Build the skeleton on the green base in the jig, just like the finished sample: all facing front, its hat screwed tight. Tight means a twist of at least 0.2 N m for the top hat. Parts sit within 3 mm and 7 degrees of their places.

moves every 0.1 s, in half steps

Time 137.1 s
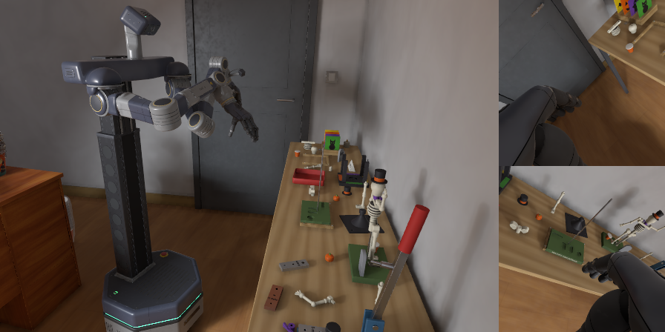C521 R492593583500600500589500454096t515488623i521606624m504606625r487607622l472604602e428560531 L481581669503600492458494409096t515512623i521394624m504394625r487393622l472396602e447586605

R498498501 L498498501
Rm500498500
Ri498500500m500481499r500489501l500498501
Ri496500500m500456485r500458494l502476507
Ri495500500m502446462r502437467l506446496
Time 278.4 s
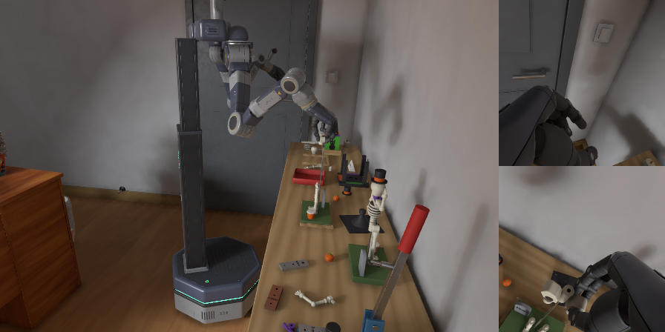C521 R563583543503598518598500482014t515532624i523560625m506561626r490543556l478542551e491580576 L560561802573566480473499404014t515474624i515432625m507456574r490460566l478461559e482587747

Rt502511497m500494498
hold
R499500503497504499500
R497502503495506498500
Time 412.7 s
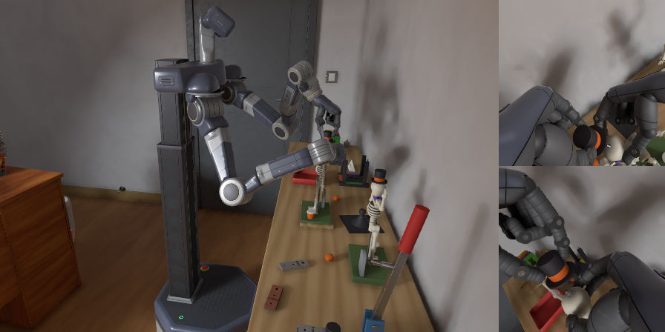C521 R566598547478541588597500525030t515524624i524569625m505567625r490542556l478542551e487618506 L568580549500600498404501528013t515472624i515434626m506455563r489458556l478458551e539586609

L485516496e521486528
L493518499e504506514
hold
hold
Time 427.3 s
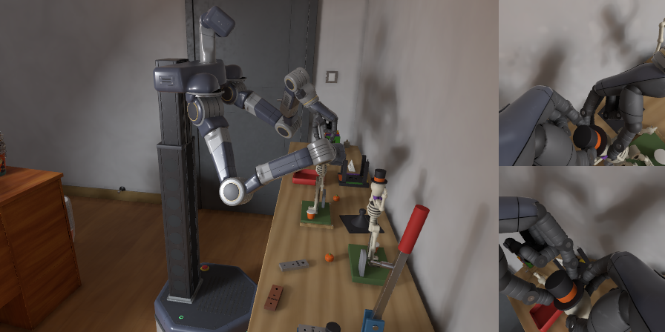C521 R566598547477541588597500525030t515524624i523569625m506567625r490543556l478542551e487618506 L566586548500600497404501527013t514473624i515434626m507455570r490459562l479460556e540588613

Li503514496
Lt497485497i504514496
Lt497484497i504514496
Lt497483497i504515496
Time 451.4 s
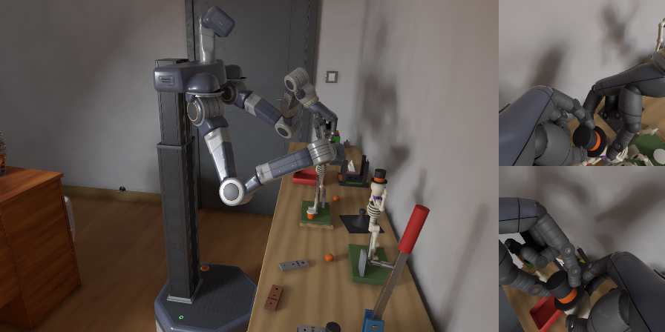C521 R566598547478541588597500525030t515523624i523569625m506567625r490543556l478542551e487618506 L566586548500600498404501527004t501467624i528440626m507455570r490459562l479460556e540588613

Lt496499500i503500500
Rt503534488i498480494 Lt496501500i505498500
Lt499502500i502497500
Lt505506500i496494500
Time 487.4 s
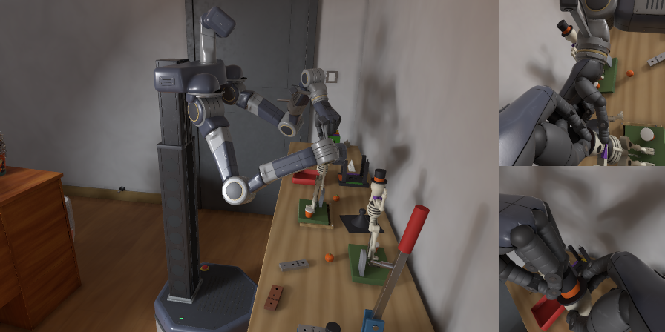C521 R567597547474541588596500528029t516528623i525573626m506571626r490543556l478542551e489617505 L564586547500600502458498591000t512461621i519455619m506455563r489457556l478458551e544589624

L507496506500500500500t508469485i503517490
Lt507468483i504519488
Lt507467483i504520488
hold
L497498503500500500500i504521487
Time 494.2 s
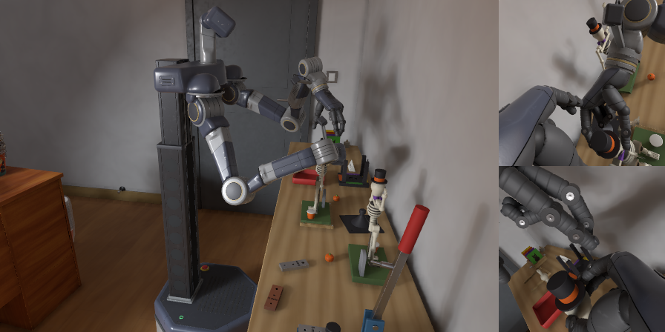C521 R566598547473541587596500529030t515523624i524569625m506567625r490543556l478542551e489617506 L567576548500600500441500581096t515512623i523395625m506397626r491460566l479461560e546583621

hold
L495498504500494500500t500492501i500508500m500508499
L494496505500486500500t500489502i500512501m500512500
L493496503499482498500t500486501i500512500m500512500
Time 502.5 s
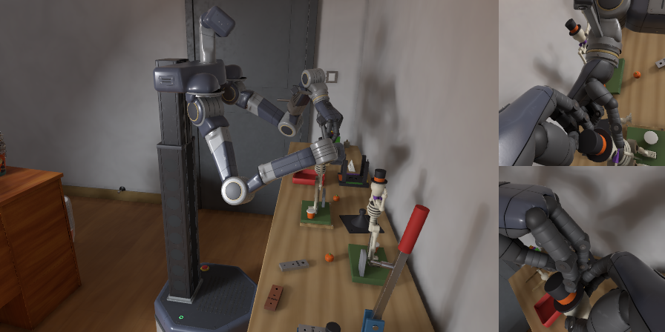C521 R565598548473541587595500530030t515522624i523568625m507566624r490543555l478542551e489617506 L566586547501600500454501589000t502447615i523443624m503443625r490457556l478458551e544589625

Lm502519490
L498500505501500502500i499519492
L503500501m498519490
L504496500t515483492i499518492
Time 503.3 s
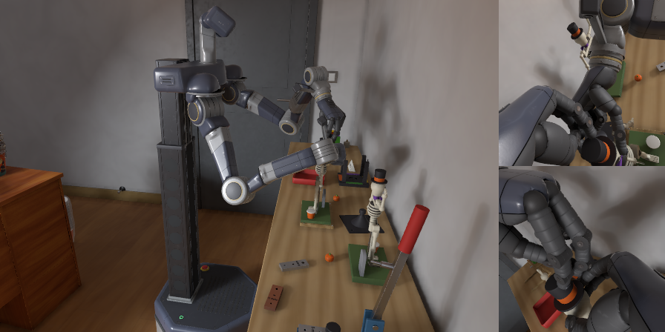C521 R566598547473541587596500529030t515523624i523568625m507566625r490543555l478542551e489617506 L568583545500600500455500589000t505446617i524455621m507443626r490457556l478458551e545586622

L500480509t513481489
Lt513480489m497524487
R498498501 Lt513480488m497524486
Lt513479488m497523487
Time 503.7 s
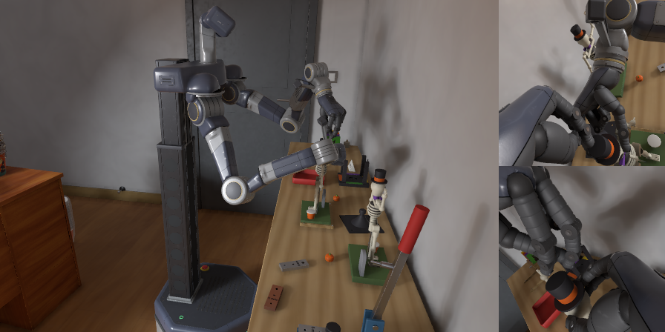C521 R566598547473541587596500529030t515523624i523568625m507566625r490543555l478542551e489617506 L568581546500600500454500589000t505446617i520463618m507443627r490457556l478458551e546584622

R496498502500504500500 L497494503t512486491i501497501m497519489r500500501l500500501
R496498502500508500500 L494488507t508508502i503483506m499502497r500501502
R496498502500510500500 L493484508t504530505i504471507m499486500r500502506l501502504
R496498502500510500500 L493484510t503536505i503472505m498480500r500502509l501502507
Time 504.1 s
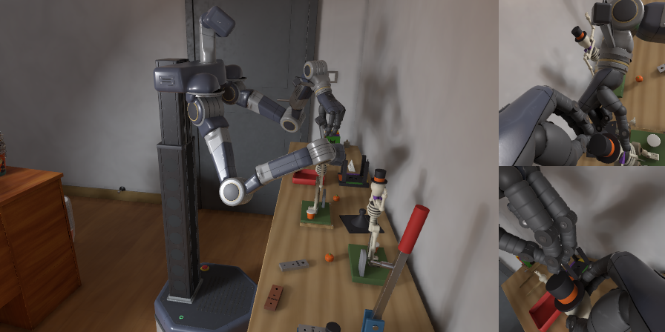C521 R566598547478541588597501523030t514524624i523569626m507567625r490543555l478542551e487618506 L567578547500600500454500589010t510463621i524440624m508436626r490459560l479460554e546583622

R496498502499508498500 L495488509t505529504i500479502m498482500
Rt505539484m499483493 Li500488501
Lt503504501m499498499l500500502
hold
hold
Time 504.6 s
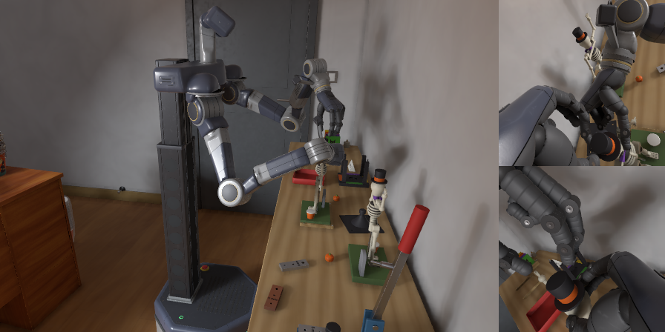C521 R566598547481542589598500521030t514524624i523569626m507567625r490543555l478542551e486619507 L567577547500600500454500589045t515483624i524424626m506423626r490460566l479461559e546583622

Rt504536486i498480493m499485494
R498498501502502499500t504533488i499481494m499486495 Lt500499501
R498498501502506499500t504528491i499484495m499488496
R498498501500510500500
R496498502500512500500t504529491
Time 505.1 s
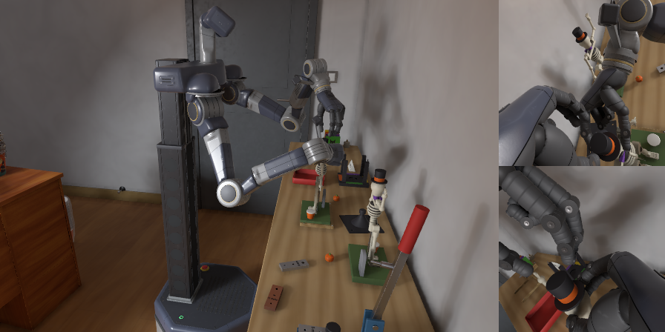C521 R566598547484541590598500518030t514524624i525569626m506567626r490543555l478542551e484620508 L567577547500600500454500589044t515483625i524424626m506423626r490460566l479461559e546583622

R496500502500512500500t504531489i497482494m499486494
Rt505532489
Ri497481494m500485494
R500500500500502500500t506536487i497479493m500483493
Rt506539484i497477492m500482492
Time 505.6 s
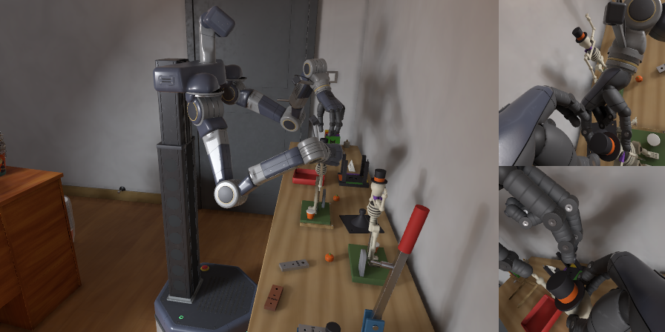C521 R566598547488541590599500513030t514524624i524569626m506567626r490543555l478542551e483622509 L567577547500600500454500589044t515483625i524424626m506423626r490460566l479461559e546583622

hold
R498498501500506500500
R496498502500510500500
R496498502499510498500
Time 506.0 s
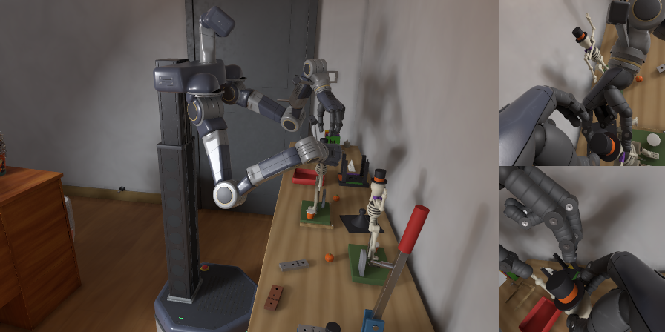C521 R566598547492542591600501509029t514524624i525569626m507567626r490543555l478542551e482622510 L567577547500600500454500589044t515483625i524424626m506423626r490460566l479461559e546583622

R498498501499510498500
Rt507538485m499481492
hold
R498498501502502499500
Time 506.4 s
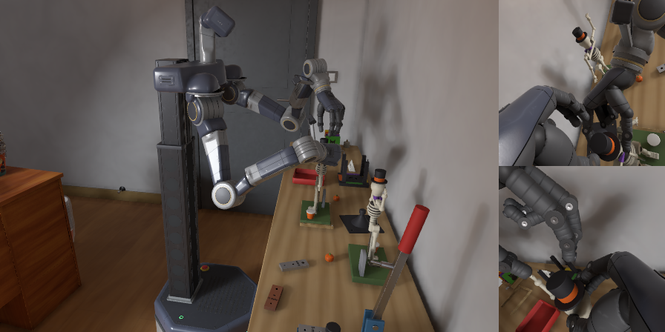C521 R566598547494542591600501506029t514524624i525569626m507567626r490543555l478542551e481623511 L567577547500600500454500589044t515483625i524424626m506423626r490460566l479461559e546583622

hold
hold
R501498502500496500500
R501498502500492500500
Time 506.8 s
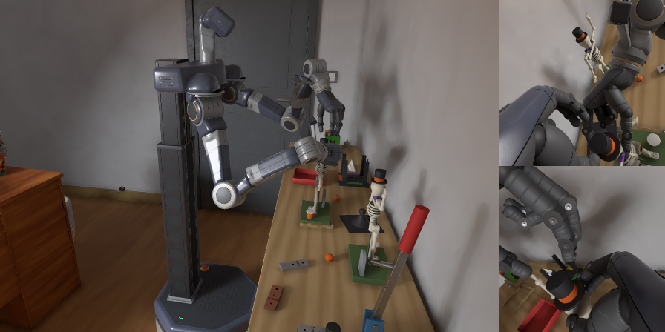C521 R566598547492541591600501509029t514524624i525569626m507567626r490543555l478542551e481623510 L567577547500600500454500589044t515483625i524424626m506423626r490460566l479461559e546583622

R501498502499494498500
Rt508538484m499481491
hold
hold
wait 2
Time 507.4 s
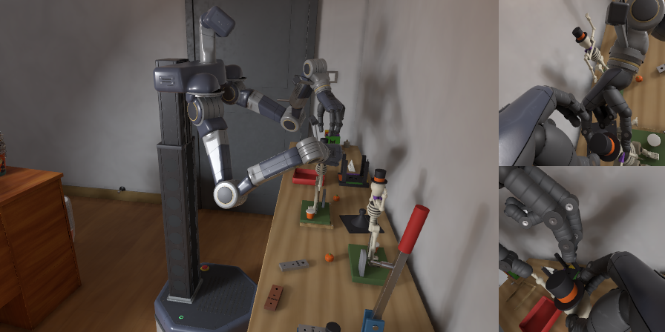C521 R566598547490542590599500511029t515524624i525569626m507567625r490543555l478542551e482622510 L567577547500600500454500589044t515483625i524424626m506423626r490460566l479461559e546583622

R499498503500496500500
R501498502500490500500
hold
hold
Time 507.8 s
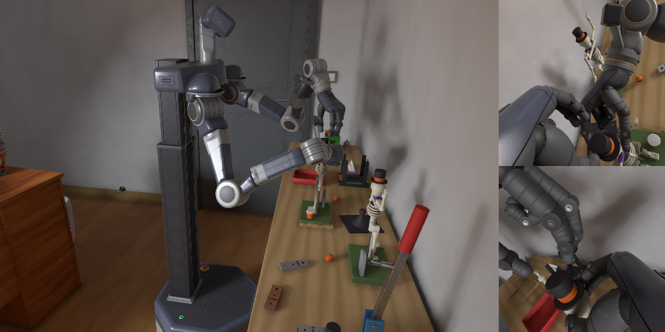C521 R566598547486542590599500515029t516524624i525569626m507567625r490543555l478542551e484621509 L567577547500600500454500589044t515483625i524424626m506423626r490460566l479461559e546583622

hold
hold
R496498502500506500500
R496498502500512500500
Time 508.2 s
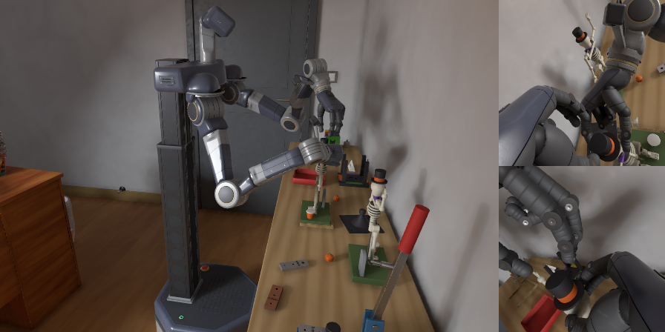C521 R566598547489542590599500512029t516524624i525569626m507567625r490543555l478542551e483622509 L567577547500600500454500589044t515483625i524424626m506423626r490460566l479461559e546583622

R495498503500516500500
R496498502500516500500
R496498502501516502500
R496498502501516502500
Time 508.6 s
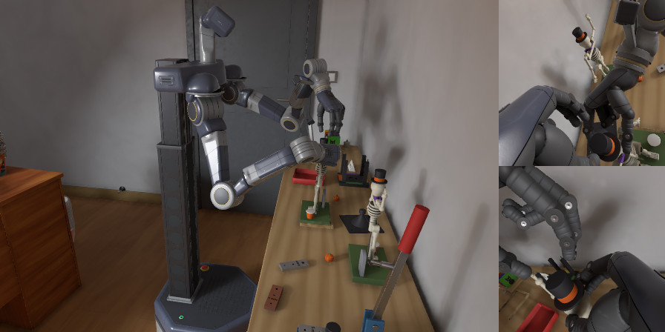C521 R566598547499541591600501501029t515524624i526569626m507567625r490543555l478542551e479624512 L567577547500600500454500589044t515483625i524424626m506423626r490460566l479461559e546583622

R498498501500510500500t508539484i495476491
R498498501
hold
hold
R498498501500506500500
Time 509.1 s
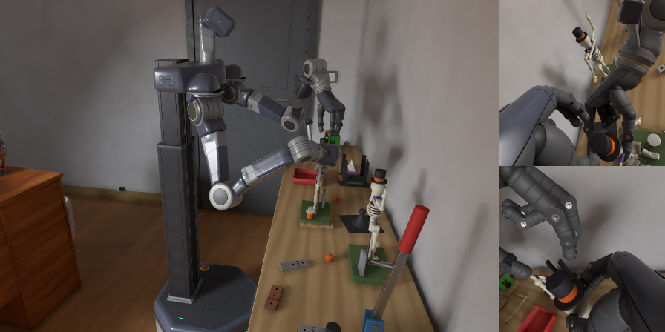C521 R566598547501541591600500499029t515524624i524569626m507567625r490543555l478542551e478625513 L567577547500600500454500589044t515483625i524424626m506423626r490460566l479461559e546583622

R496498502500512500500
R496498502500514500500
R498498501500512500500
hold
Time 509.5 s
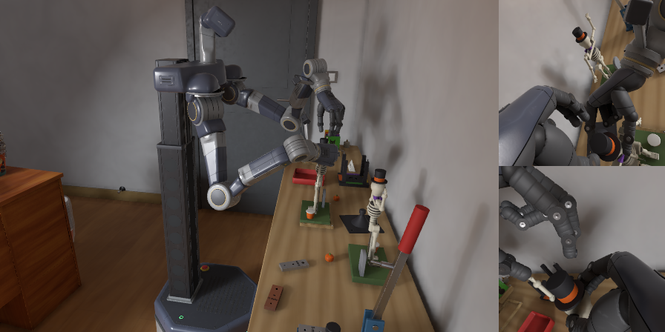C521 R566598547507541591600500492029t515524624i524569626m507567625r490543555l478542551e476627516 L567577547500600500454500589044t515483625i524424626m506423626r490460566l479461559e546583622

hold
L494506505500504500500t500497500i500503500m500503500
R498498501500500500500 L490514507499506498500t501494499i499504499m500503499
L490518507499506498500t500498500i500502500m500503500
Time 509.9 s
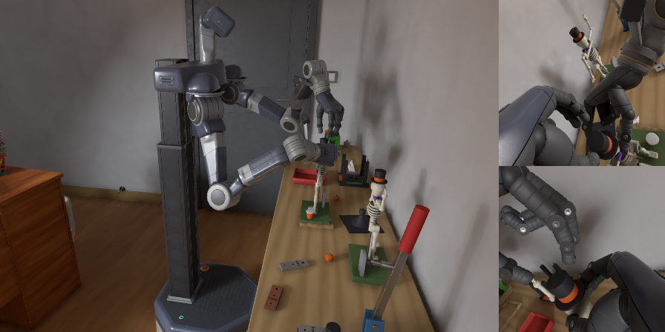C521 R566598547507541591600500493029t515524624i524569626m507567625r490543555l478542551e476626515 L566579548500600500456500590039t515480624i524427626m506425625r490460566l479461559e546584623

R500498500500500500500 L493518503500506500500
R500498500500498500500 L496520502500508500500t500501500
R498498501500498500500 L499522503500508500500
R498498501500498500500 L499522503
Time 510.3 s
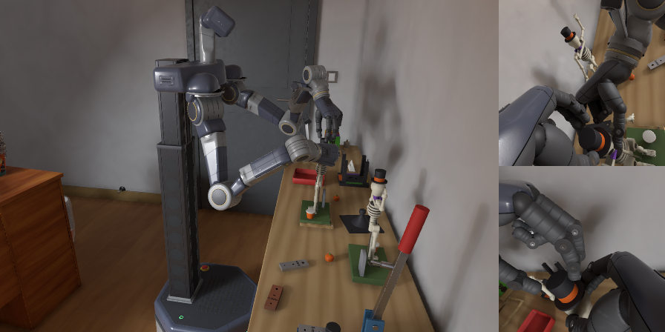C521 R566598547504542591600500495029t515524624i524569626m507567625r490543555l478542551e477626515 L566584548500600500462500592038t515479624i524427626m506427625r490460566l479461559e545588624

L496518502
R498498501500500500500 L496514502
R498498501500498500500 L497510503
L499504503
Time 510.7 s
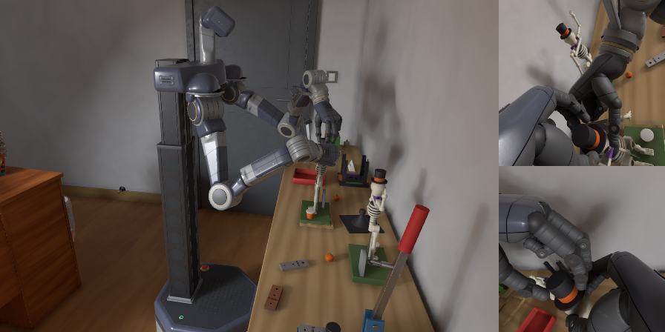C521 R566598547502542591600500498029t515524624i524569626m507567625r490543555l478542551e478625514 L565587548500600500462500592038t515479624i524427626m506427625r490460566l479461559e544591625

hold
hold
hold
L496498502t500495500i500507500m500505500
hold
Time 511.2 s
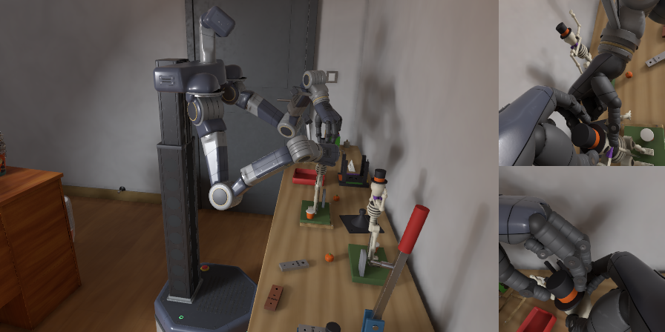C521 R566598547502542591600500498029t515524624i524569626m507567625r490543555l478542551e478625514 L566587548500600500462500592032t515477624i524431626m506430626r490460566l479461559e544591625

Li500507500m500506500
L498498501t500496500i500507500m500506500
Li500502499m500506499
Lt500496500m500501499
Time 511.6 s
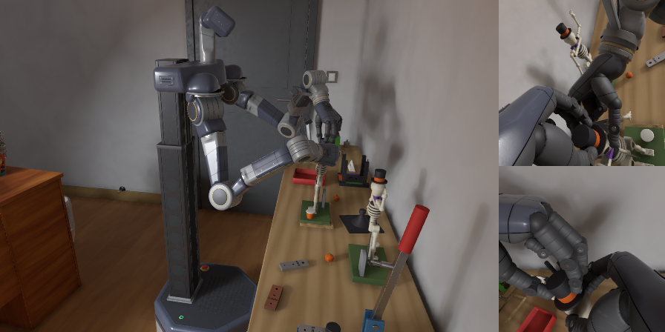C521 R566598547502542591600500498029t515524624i524569626m507567625r490543555l478542551e478625514 L566587548500600500462500592024t515474624i524435626m506435626r490460566l479461559e544591625

Lt500493498i499507498m500504498
Rt509538484 Lt502479493i498515496m499511495r500500498l500500498
Lt503473490i497518495m499515494r500500497l501500497
Lt503473490r500500497
Lt503472489i497517494m500514494r500500497l501499498
